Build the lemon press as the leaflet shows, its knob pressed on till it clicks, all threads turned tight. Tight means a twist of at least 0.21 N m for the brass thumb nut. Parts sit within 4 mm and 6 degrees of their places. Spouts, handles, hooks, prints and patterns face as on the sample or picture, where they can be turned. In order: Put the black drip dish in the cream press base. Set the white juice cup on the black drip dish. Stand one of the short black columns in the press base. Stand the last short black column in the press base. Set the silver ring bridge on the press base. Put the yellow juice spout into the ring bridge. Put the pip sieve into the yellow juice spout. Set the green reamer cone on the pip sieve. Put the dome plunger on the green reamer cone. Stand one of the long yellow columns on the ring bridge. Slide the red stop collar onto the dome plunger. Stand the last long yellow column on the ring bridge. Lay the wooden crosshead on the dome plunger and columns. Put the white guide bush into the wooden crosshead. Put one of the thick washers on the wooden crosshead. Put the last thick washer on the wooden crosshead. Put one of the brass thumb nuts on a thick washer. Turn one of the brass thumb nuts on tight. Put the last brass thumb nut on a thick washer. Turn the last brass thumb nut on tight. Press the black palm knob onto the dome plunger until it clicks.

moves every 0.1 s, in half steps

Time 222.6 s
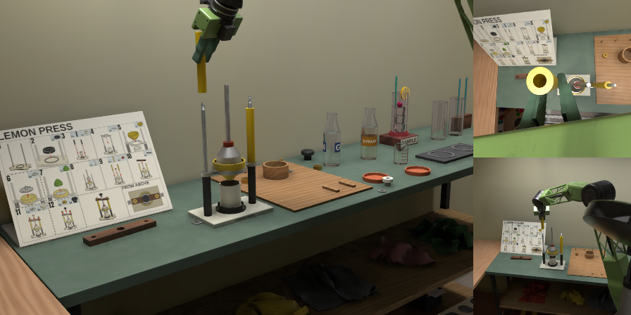C515 R474535603457582538566500575020e613452575

R498512498
R500502500
hold
hold
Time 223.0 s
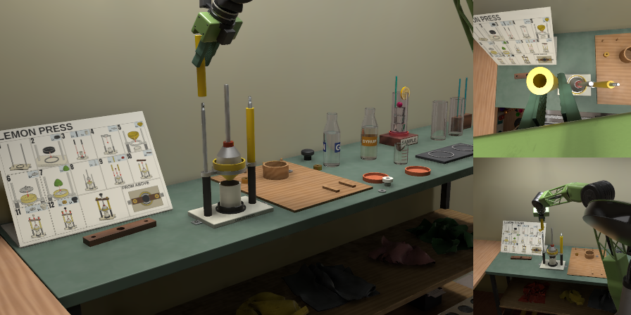C515 R474536602457582538566500575020e612452574

R500510500
R500520500
R500522500
R500516500
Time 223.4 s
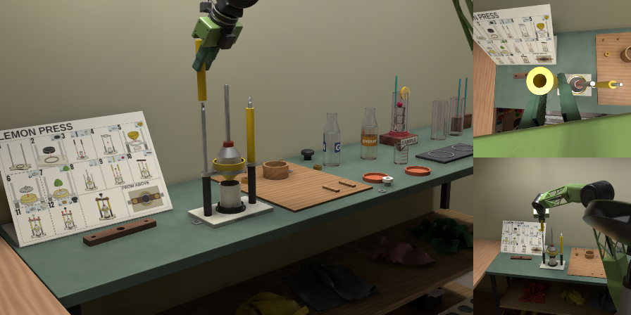C515 R474539602457582538566500575020e611452574

R500514500
R500516500
R500524500
R500530500
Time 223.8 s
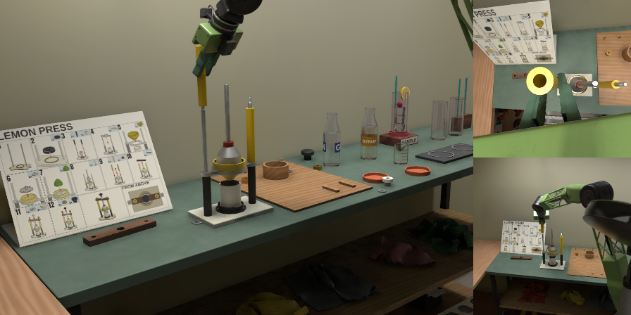C515 R474543602457582538566500575020e610453575

R500540500
R500550500
R500568500
R500582500
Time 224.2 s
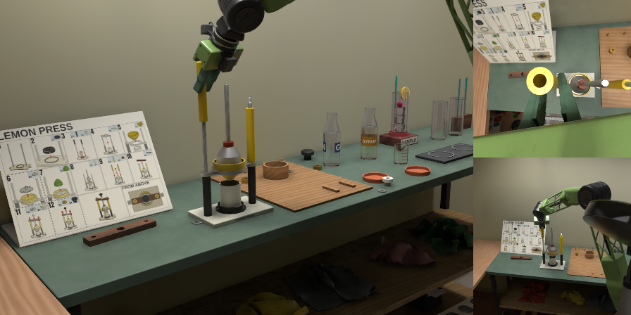C515 R474554602457582538566500575020e606454575

R500590500
R500592500
R502590498
R500584498
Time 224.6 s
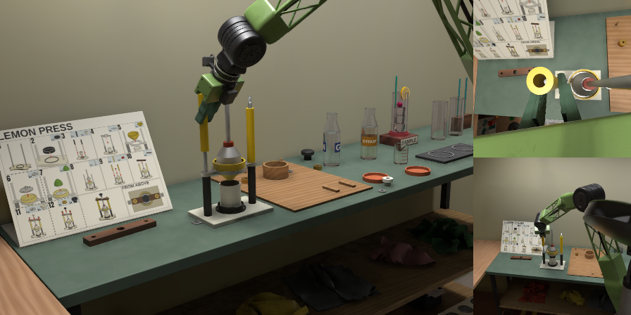C515 R474574602457582538566500575020e598458575

R500564500
R500544500
R502526500
R500514500
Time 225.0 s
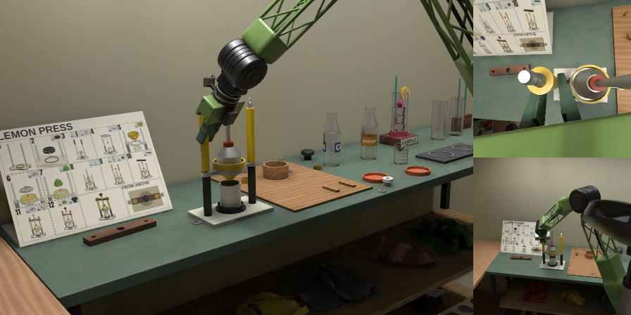C515 R474584602457582538566500575020e593461575

R500508500
hold
hold
hold
R500500500500498500510
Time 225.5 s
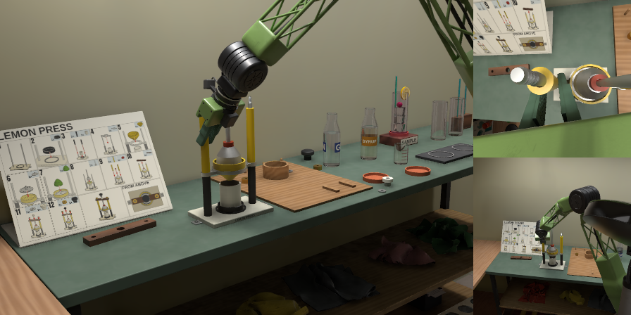C515 R474585602457582538566500575020e592462575

R500500500500498500509
hold
hold
hold
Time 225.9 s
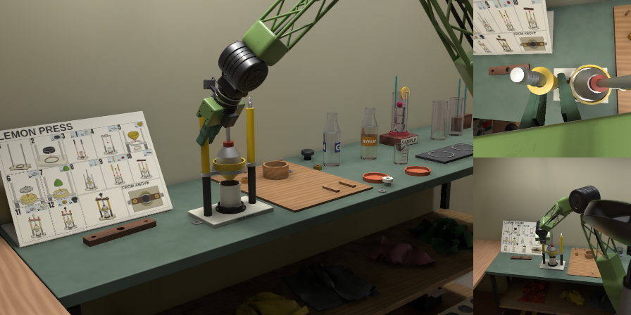C515 R474585602457582538565500576020e592462575

hold
hold
hold
R506488494
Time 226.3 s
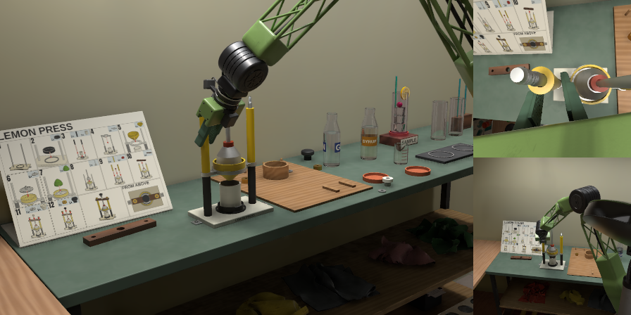C515 R474585602457582538565500576029e592462575

R515472487
R528446472498496498500
R535432458496488496500
R534438440495478492500
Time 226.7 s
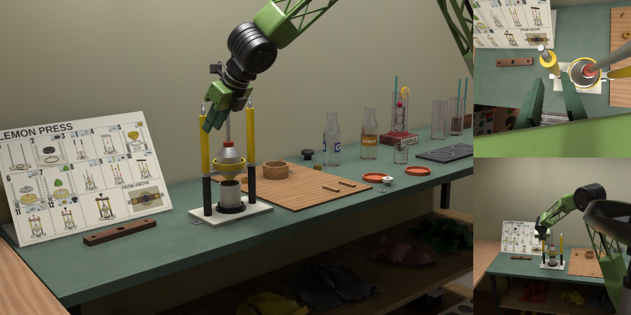C515 R480573595456583534561500579029e602457573

R523458425493472489500
R504492408491468487500
R491520399491464487522
R474544402493462486500
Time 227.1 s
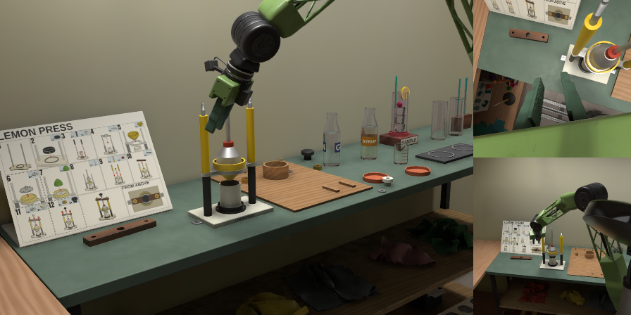C515 R481573575458589518540500592033e606454569

R466554410495462486500
R451562427495464484500
R437564446495464484500
R424564473495464484500
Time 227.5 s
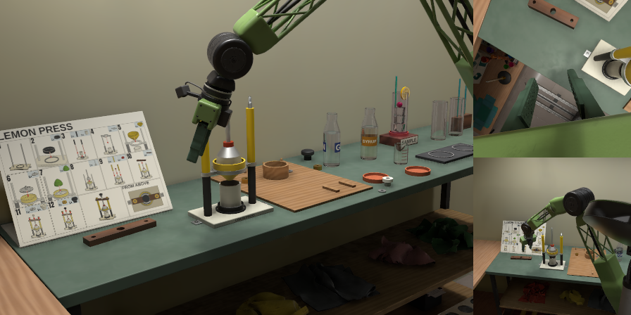C515 R470586561466594505514499599051e591462566

R416560494497462486500
R415552514499462486500
R414546524501462484500
R416542535501464484500
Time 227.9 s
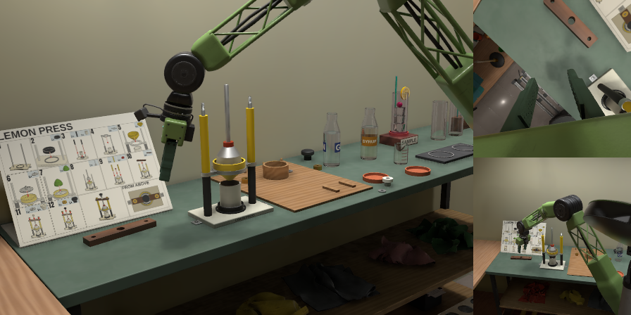C515 R452596564477597497486500599051e570477569

R417544541501464486500
R419546543503464486500
R421550543505464486500
R425558539507462486500
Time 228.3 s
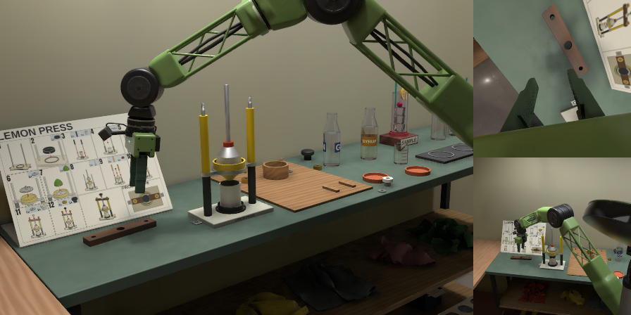C515 R434607573489599495460500592051e550495574

R433564538507464488500
R446574533507466488500
R460578525509468489500
R477564513507476492500
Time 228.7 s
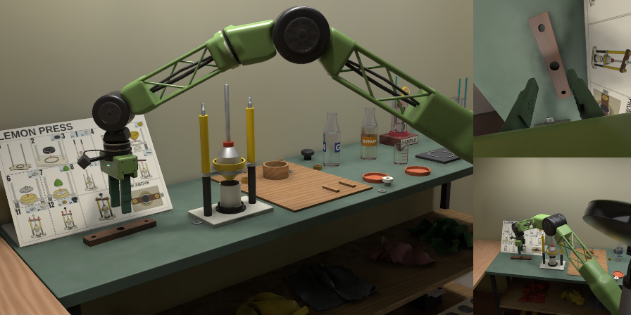C515 R424622579499600499439501579051e534516577

R492542505504484496500
R500518502
hold
hold
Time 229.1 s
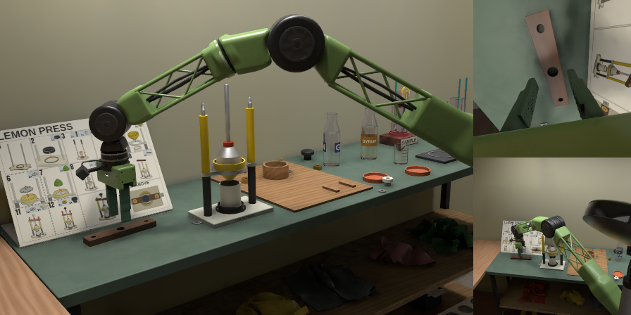C515 R424626580500600500435500576051e531521577

hold
R500512500
R498526502
R498542502
R500548500
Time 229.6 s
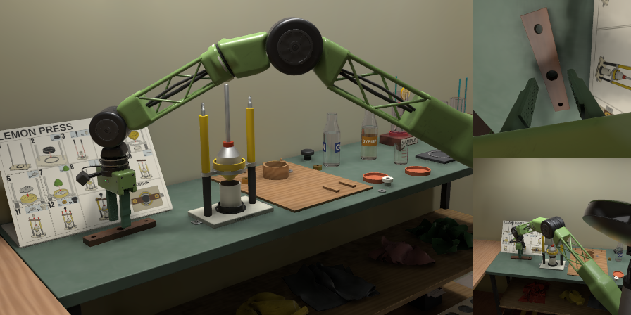C515 R423631580500600500435500576051e530523577

R500540500
R500524500
R500510500
hold
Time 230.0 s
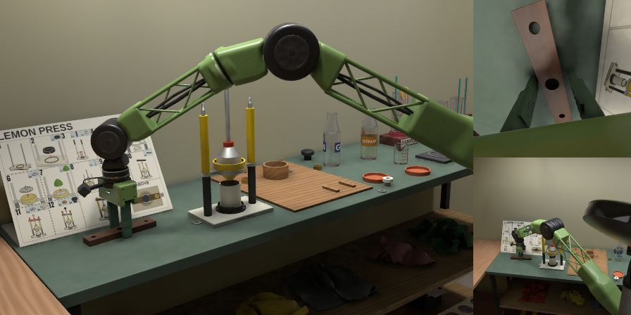C515 R423637580500600500435500576051e528525577

hold
R500502500500500500490
R500502500500500500490
R500502500500500500480
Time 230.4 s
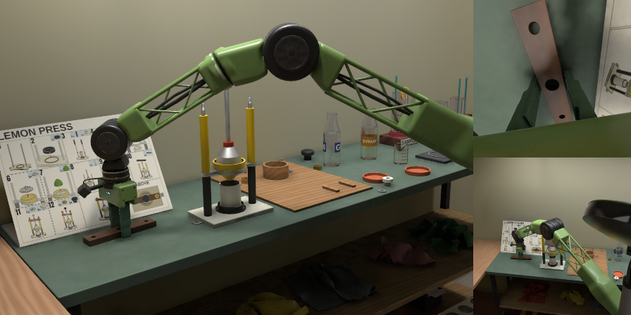C515 R423637580500600500435500576041e528525577

hold
hold
hold
hold
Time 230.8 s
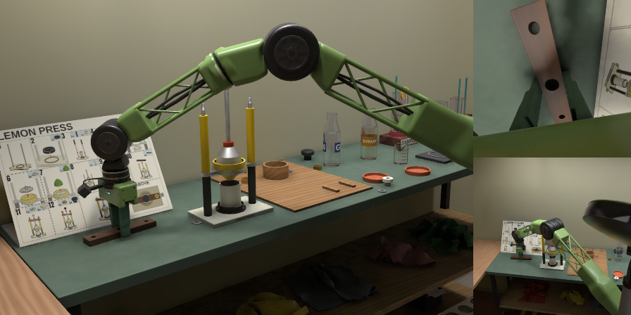C515 R423637580500600500435500576035e528525577

hold
R500492500500500500490
R500478500
R504454506
R509428519
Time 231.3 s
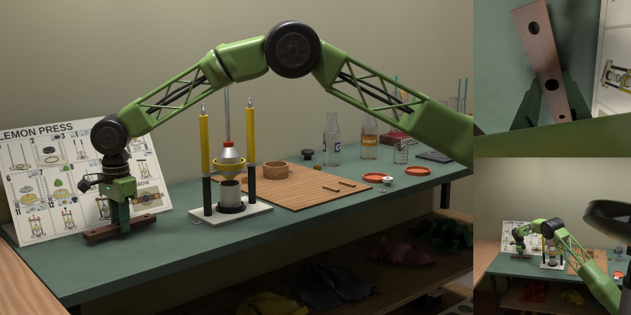C515 R424632580500600500435500576035e530523577

R518412533500502500500
R525408546
R531408554
R530410558500502500500
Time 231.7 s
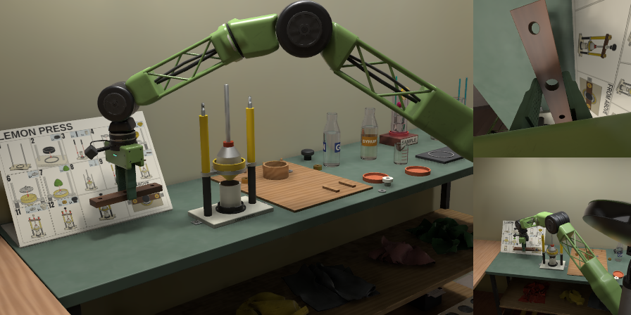C515 R428613589500600500436500577035e537512582

R532412558
R534414560500502498500
R538414557
R543414553500502500500
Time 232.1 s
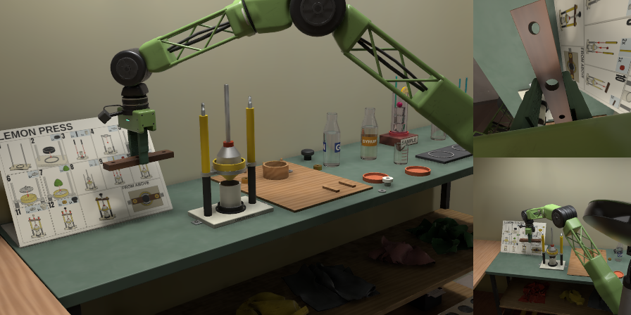C515 R436595602500600500437500578035e546501588

R549410547
R554410540500502500500
R556414532
R560414526500502498500
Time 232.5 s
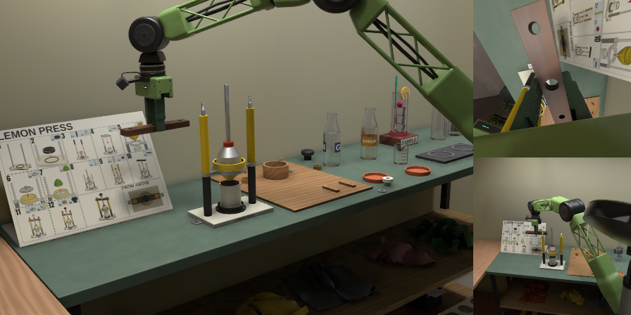C515 R446576611499600500438500579035e558488592

R567414518
R569414513500502500500
R574416505
R576418499500502498500
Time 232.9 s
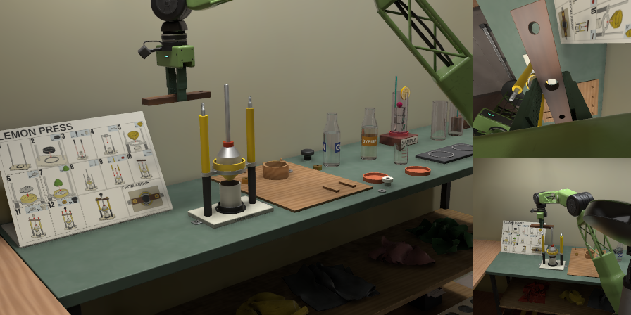C515 R461558614499600500439500579035e574475592

R579422493500502498500
R581426491
R581434491500502500500
R581448493
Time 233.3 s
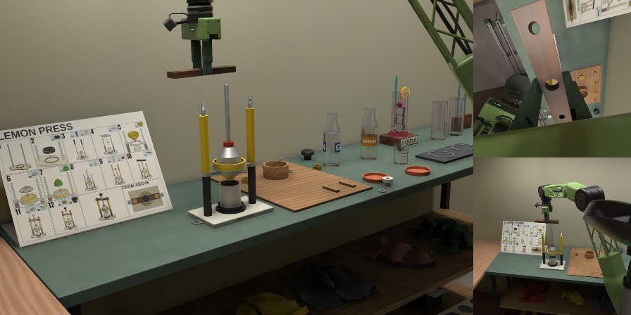C515 R478542612500600500440500580035e591463590

R571476493
R555508494
R532532496500502498500
R516536499
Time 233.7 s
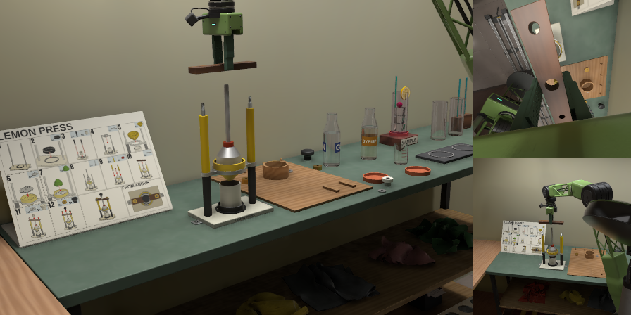C515 R490542611500600500441500581035e602457588

R506526500
hold
R500502500
hold
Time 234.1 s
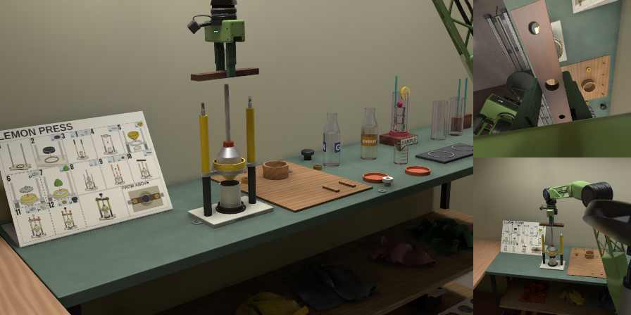C515 R491545611500600500441500581035e602458588

hold
R502510500
R502522500
R500532500
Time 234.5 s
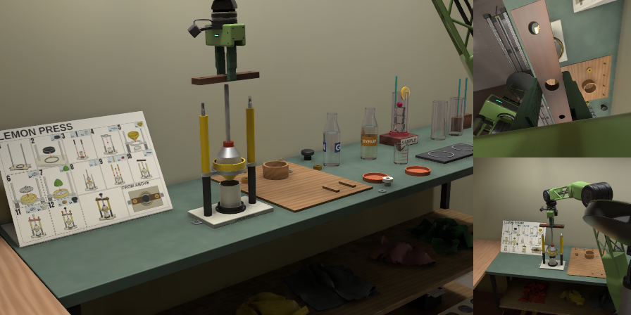C515 R491549611500600500441500581035e601458588

R500536500
R500540500
R500538500
R500534500
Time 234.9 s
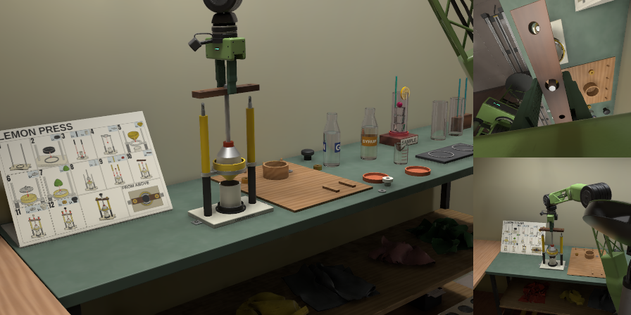C515 R491557611500600500441500581035e599459589

R500526500
R500520500
R500518500
R500518500
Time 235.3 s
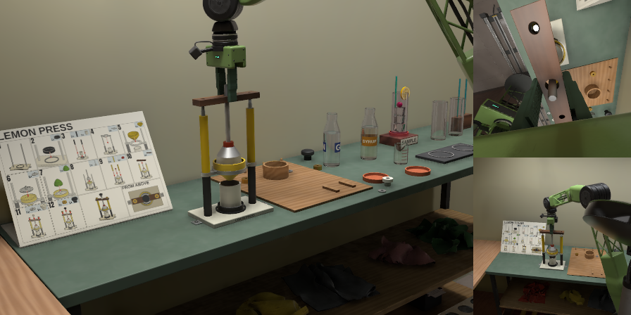C515 R491561611500600500441500581035e598459589

R500520500
R500520500
R500520500
R500518500
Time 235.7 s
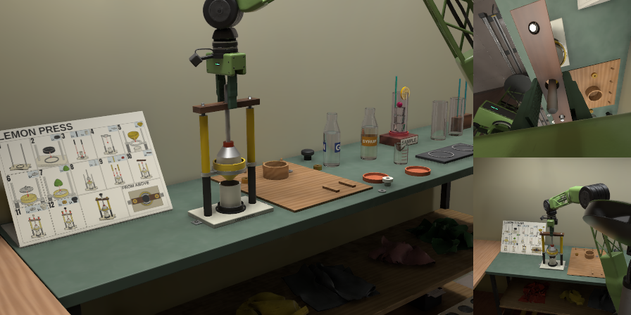C515 R491566611500600500441500581035e597460589

R500516500
hold
R500502500
hold
hold
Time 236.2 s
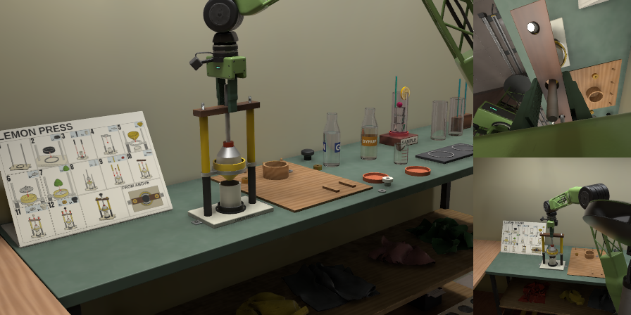C515 R491567611500600500441500581035e596461589

R500500500500500500510
R500500500500500500508
hold
hold
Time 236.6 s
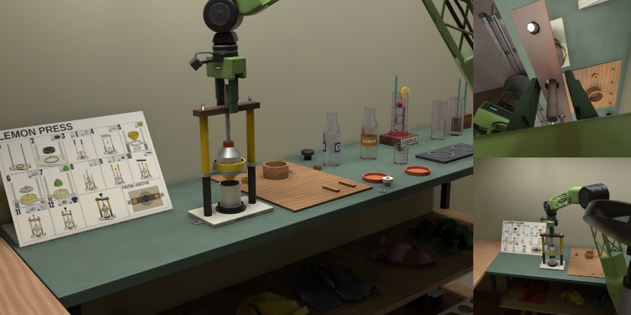C515 R491568611500600500441500581043e596461589

hold
hold
R500486500
R500468500
R502440500
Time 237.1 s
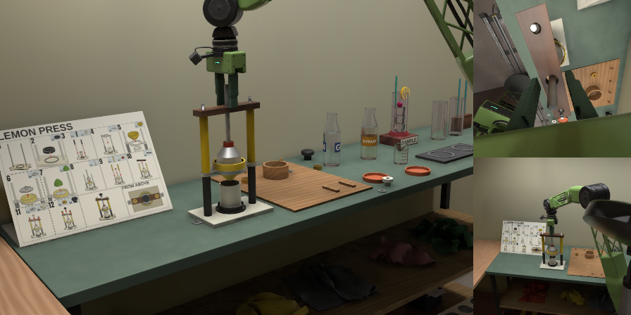C515 R491563611500600500441500581043e597460589

R500416498
R502400498
R502400494500500500507
R509416489500498500500
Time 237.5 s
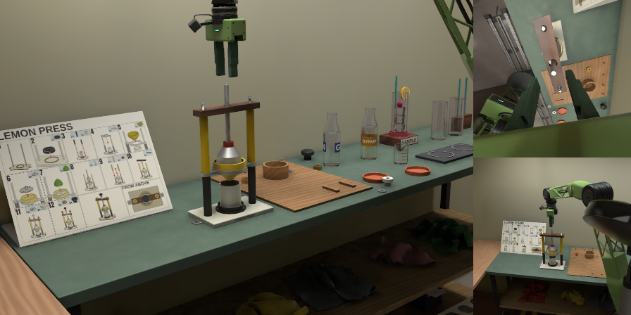C515 R492542610500600500441500581049e602457588

R516440477
R524480464
R533514452500498500500
R540550446
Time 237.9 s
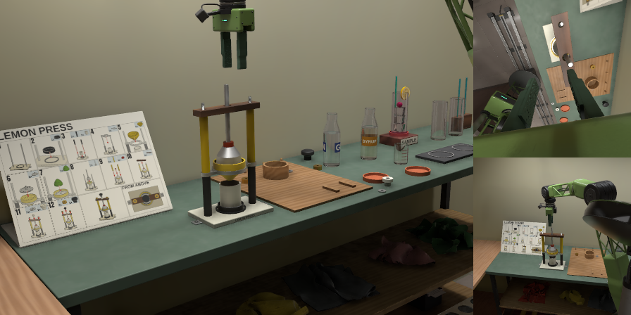C515 R498540602500600500440500580050e609454584

R542572447500496500500
R545584451
R549588461500496500500
R554590477
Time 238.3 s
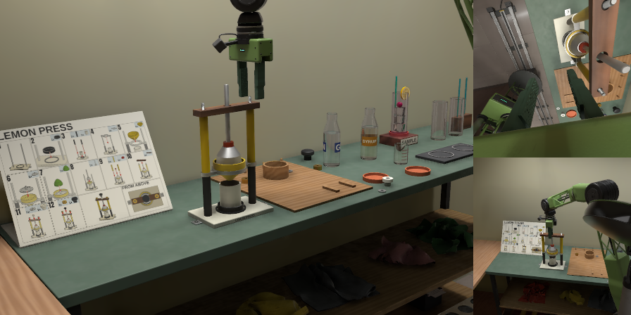C515 R508559593500600500438500578050e614452580

R557590492
R562586506500498500500
R563584518500496500500
R566580530500496498500
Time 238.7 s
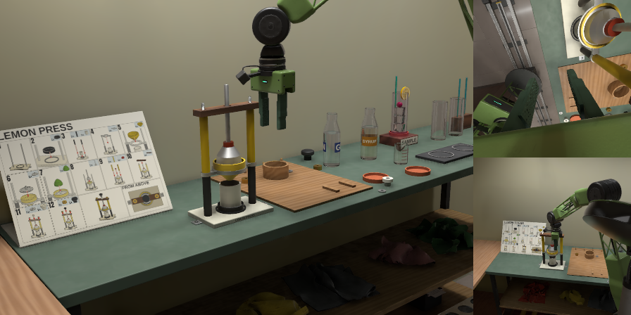C515 R521577595500600500436499577050e617450581

R565578540500496498500
R565574548
R563572550500498500500
R561574552500496500500
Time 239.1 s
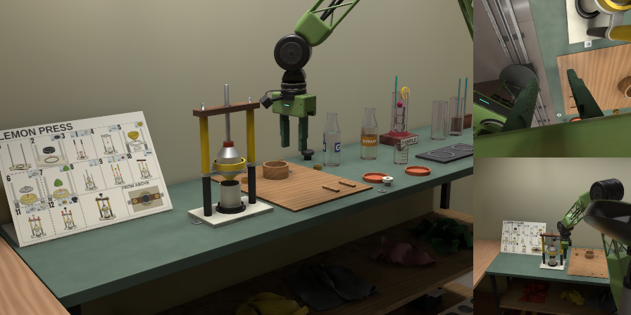C515 R534593605500600500435500576050e617451585

R559578550
R553582546500498500500
R548584539500496500500
R538588533
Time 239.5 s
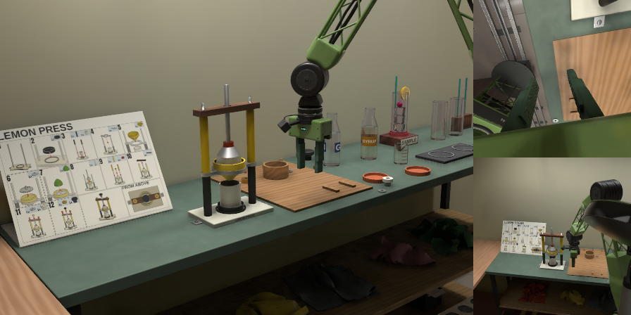C515 R545611614500600500433500574050e612454593

R528586524
R515566513500498500500
R506542504
R504518500
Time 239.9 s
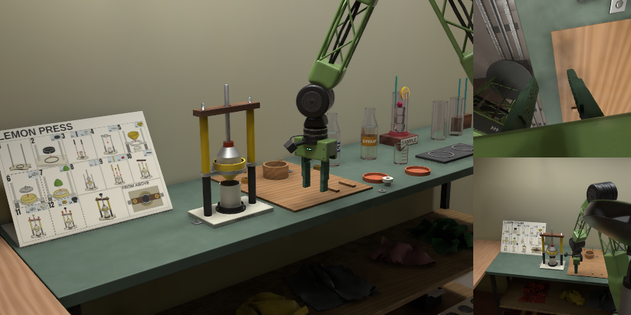C515 R548624617500600500432500573050e602459599

R500506500
hold
hold
B499499500
B496495500
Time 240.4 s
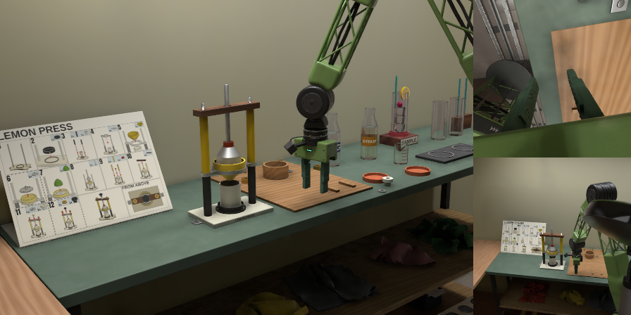C515 R548624617500600500432500573050e601459599

B490487500
B482477500
B475468500
B469461500
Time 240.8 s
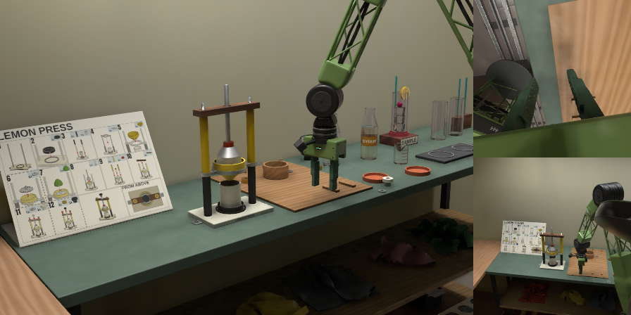C515 R557624623500600500432500573050e610459605

B465455500
B462450500
B459448500
B458448500
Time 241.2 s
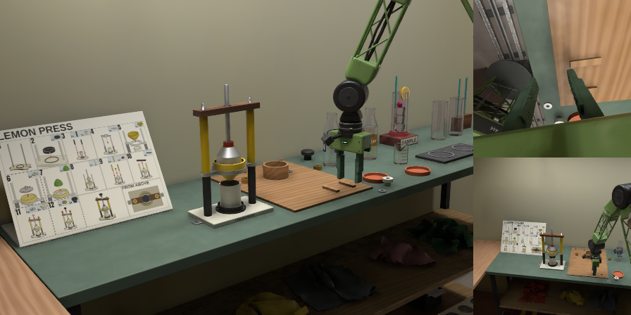C515 R575624637500600500432500573050e631459621

B460449500
B462451500
R500500500 B466456500
B471463500
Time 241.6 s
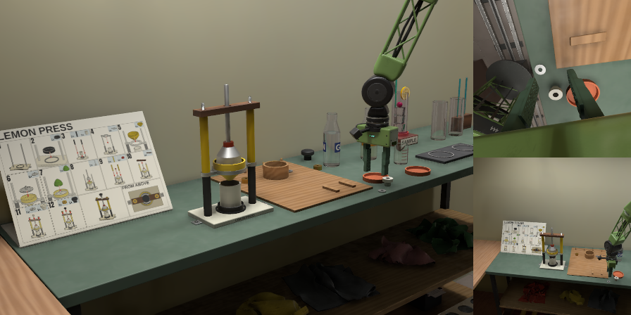C515 R600624654500600500432500573050e653459636

B477471500
B483479500
B490488500
hold
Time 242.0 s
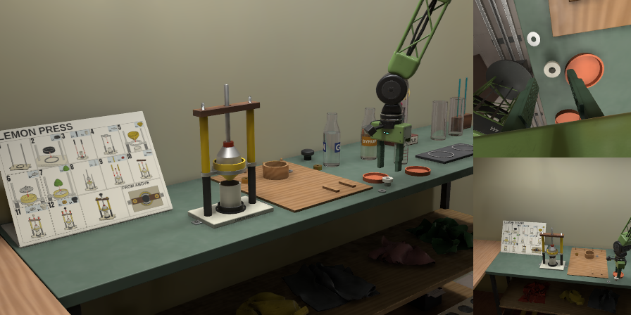C515 R610624661500600500432500573050e663459643

hold
hold
hold
hold
